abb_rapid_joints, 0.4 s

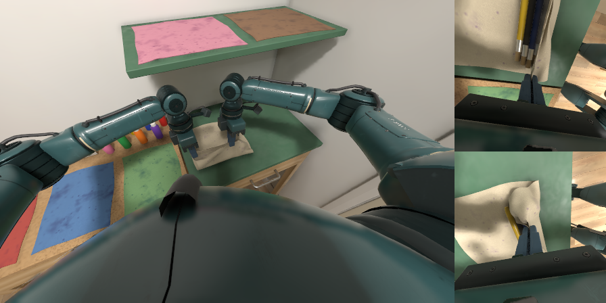R joints 70 30 -80 92 80 -92 -40, 452 -112 863, -13 3 -99, -98 -18 12, 3. L joints 68 21 -78 92 77 -92 -11, 429 30 866, -11 -8 -99, -98 -17 13, 2. Torso joints 390. Base. Head -13 54. Camera 100 -16 1308, 57 -13 -81, -22 -97 0
T_ROB_R: MoveAbsJ [70.1,30.4,-79.9,91.7,80.4,-92.5,-40.1], vmax, fine, tool0;
T_ROB_R: g_MoveTo 2.7;
T_ROB_L: MoveAbsJ [67.8,20.5,-78.1,92.2,77.2,-92.2,-10.9], vmax, fine, tool0;
T_ROB_L: g_MoveTo 1.9;
Set_torso [389.8];
Set_base [0.0,0.0,0.0];
Set_head [-12.9,54.2];

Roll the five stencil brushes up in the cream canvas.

T_ROB_R: MoveAbsJ [70.5,27.5,-79.9,85.6,82.7,-94.6,-43.0], vmax, fine, tool0;
T_ROB_R: g_MoveTo 3.3;
T_ROB_L: MoveAbsJ [67.7,19.4,-77.0,86.7,80.2,-93.0,-15.0], vmax, fine, tool0;
T_ROB_L: g_MoveTo 2.9;
